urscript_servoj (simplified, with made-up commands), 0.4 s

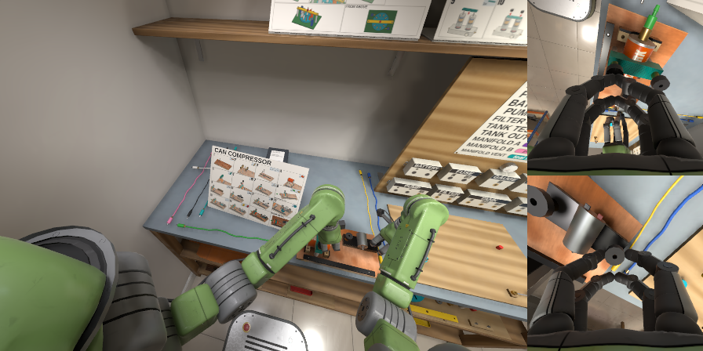R joints 22 3 31 83 110 159 141, 469 -357 70, 0 0 -100, 61 -80 0, 26, tips 19 -21 147, 18 21 147, -18 6 143, -18 -9 143. L joints -42 -10 64 64 58 -134 -72, 406 -141 142, 7 -25 -97, 97 23 1, 0, tips 18 4 145, 18 -5 146, -18 -5 146, -18 5 146. Torso joints 779. Base. Camera 107 18 765, 65 15 -74, 23 -97 0
right: servoj([0.3881, 0.0471, 0.5453, 1.4415, 1.9259, 2.7739, 2.4588])
right: rq_move(202)
right: set_thumb([0.019, -0.021, 0.147])
right: set_index([0.018, 0.021, 0.147])
right: set_middle([-0.018, 0.006, 0.143])
right: set_ring([-0.018, -0.009, 0.143])
left: servoj([-0.7283, -0.1760, 1.1249, 1.1201, 1.0130, -2.3367, -1.2616])
left: rq_move(255)
left: set_thumb([0.018, 0.004, 0.145])
left: set_index([0.018, -0.005, 0.146])
left: set_middle([-0.018, -0.005, 0.146])
left: set_ring([-0.018, 0.005, 0.146])
set_torso([0.779])
set_base([0.000, 0.000, 0.0000])

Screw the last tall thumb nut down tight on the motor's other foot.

right: servoj([0.3912, 0.0426, 0.6418, 1.3107, 2.0211, 2.6630, 1.8520])
right: rq_move(185)
right: set_thumb([0.019, -0.025, 0.146])
right: set_index([0.018, 0.025, 0.146])
right: set_middle([-0.018, 0.021, 0.146])
right: set_ring([-0.018, -0.021, 0.145])
left: servoj([-0.7234, -0.1791, 1.0989, 1.1268, 1.0033, -2.3091, -1.2824])
left: set_thumb([0.018, -0.013, 0.137])
left: set_index([0.018, 0.022, 0.131])
left: set_middle([-0.018, 0.019, 0.132])
left: set_ring([-0.018, -0.019, 0.132])
